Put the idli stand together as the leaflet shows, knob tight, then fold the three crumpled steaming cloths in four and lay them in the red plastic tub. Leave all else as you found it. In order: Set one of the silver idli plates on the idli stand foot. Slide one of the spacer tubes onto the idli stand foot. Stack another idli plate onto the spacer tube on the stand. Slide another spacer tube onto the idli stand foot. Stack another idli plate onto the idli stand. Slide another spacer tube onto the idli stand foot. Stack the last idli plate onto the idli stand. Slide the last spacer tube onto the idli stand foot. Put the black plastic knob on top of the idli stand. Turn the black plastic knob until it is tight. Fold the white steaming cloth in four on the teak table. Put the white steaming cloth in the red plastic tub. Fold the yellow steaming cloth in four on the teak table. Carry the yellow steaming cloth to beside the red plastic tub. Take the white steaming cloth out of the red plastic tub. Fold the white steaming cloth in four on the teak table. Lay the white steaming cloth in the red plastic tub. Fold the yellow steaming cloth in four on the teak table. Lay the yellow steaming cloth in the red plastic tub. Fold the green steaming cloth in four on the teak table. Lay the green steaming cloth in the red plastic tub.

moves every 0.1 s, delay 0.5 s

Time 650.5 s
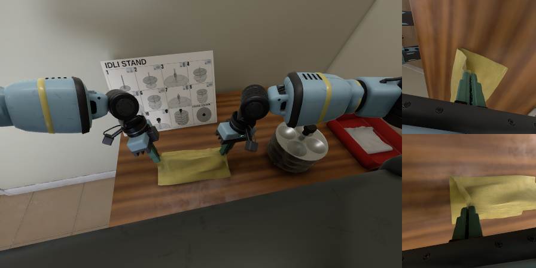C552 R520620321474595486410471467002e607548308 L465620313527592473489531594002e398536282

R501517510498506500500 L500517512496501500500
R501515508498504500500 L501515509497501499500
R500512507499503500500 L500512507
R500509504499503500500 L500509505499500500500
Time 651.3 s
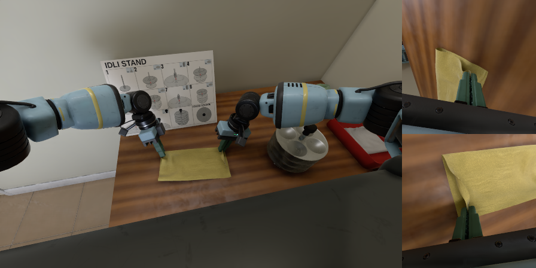C552 R521634331470594484406468487002e603555309 L466633325528587460493544590002e413551288

R500501500500500499510
R502501500501501497500
R504500501502501496515
R505500501502501495500
R505501501502501494505
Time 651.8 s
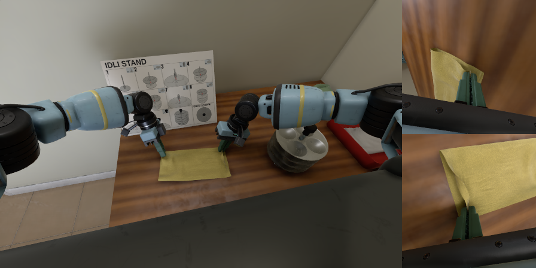C552 R521635332470594484406468489002e603555309 L466635325528587459493544589002e414553289

R504501500502500494500
R505500500502500494500
R506500500503500494500
R505500501503500494500
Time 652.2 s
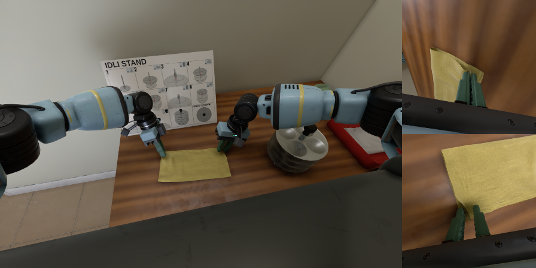C552 R522635332475596487404474490017e602554310 L466635325528587459493544589002e414553289

R506501501503500494500
R508501501503500494500 L500500500500500500510
R512500501503500494500e501493501 L500499501500499501508
R514499501503500495503e503492500 L499499503501499501507
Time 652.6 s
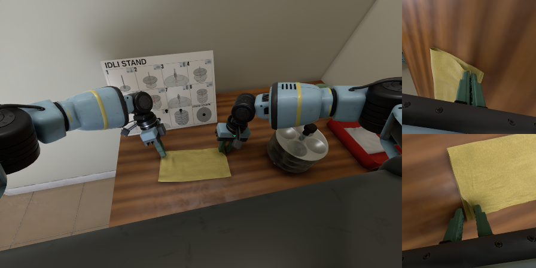C552 R524635332484598490402483489022e601553311 L466635325528587459493544589002e414553289

R512496500503500496500 L498498505502499501500
R508492498502500496500 L497497507504498501510
R505488497502500497500 L496495508505498501500
R503485496502500498505 L495493508506498501503
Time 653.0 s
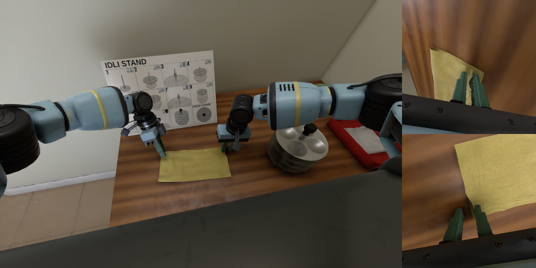C552 R528635333493600495401493488022e600551312 L466634325528587459492544589012e414552289

R501486496 L495491506505497501500
R500490496 L495491503505497501500
R498492495 L493489501504498501500e488485496
R496492494500500500504 L492488499504498501503e487484495
